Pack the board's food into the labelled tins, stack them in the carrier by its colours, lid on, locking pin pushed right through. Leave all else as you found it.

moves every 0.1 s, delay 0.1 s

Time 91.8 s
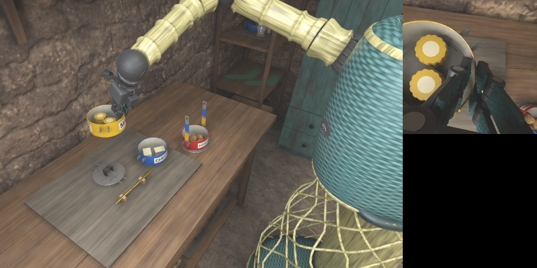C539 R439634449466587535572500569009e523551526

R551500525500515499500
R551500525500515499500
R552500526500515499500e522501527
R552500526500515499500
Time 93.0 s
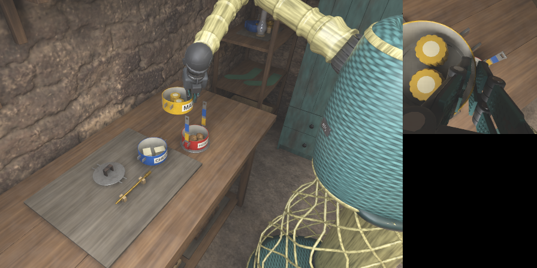C539 R499637481492588547599500517009e553553559

R531508514500505499500
R526507512500504500500
R522506511500504500500
R517505508500504500500
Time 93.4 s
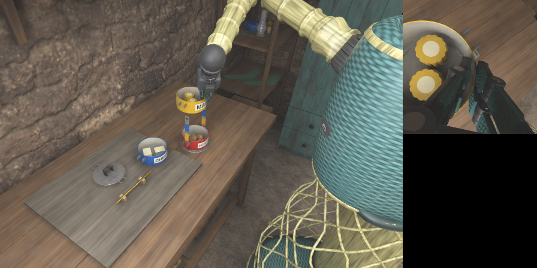C539 R510640487495588548599500510009e561556565

R513504505500503500500
R507502502
hold
hold
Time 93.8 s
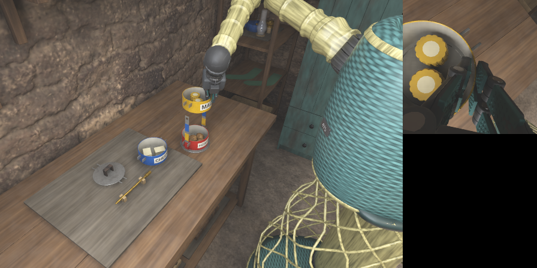C539 R514642489497588548600499508009e563557567

R500499499
R500500499
R499502498501500500500
R498505496502501500500
R498512496e490507496
